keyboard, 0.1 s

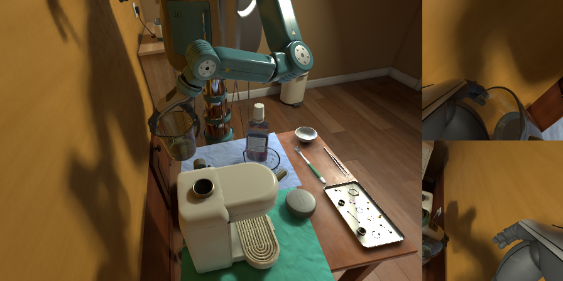R -186 62 684, 0 100 0, -58 0 -81, 96, tips 15 -12 123, 21 106 124, 4 106 125. L -136 383 521, 3 100 9, 99 -4 11, 96, tips 15 8 123, 22 -115 117, 5 -113 123. Camera 632, -6 65 76, 100 9 0

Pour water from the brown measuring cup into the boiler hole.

L> a1 r4 s6 q4 l1 x4
